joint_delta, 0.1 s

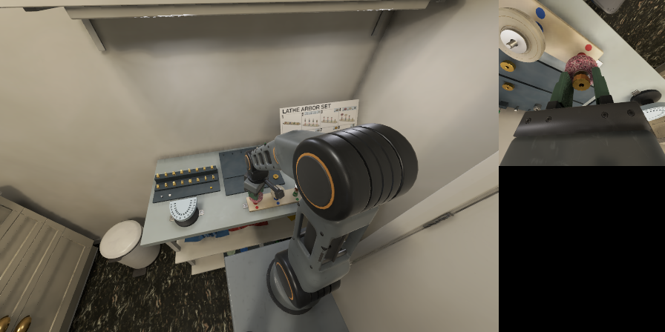R joints -6 3 135 0 42 143, 364 32 98, 0 0 -100, -69 73 0, 34. Torso joints 488. Base. Camera 16 148 664, 65 -16 -75, -24 -97 0

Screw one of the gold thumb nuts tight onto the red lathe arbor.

R500500500500500218500 B500500500
